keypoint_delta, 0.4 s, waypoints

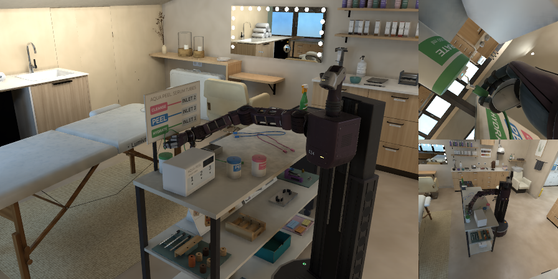R -223 699 1787, -100 8 -3, 3 -3 -100, 9, tips 13 30 104, 20 52 105, 6 51 104, -9 36 47, -18 35 43. Base. Camera 1713, 0 35 94, 100 0 0

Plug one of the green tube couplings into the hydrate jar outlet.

R500510500501501490501501508t500511497i499493498m500496498r501500500l501499501 B500500500
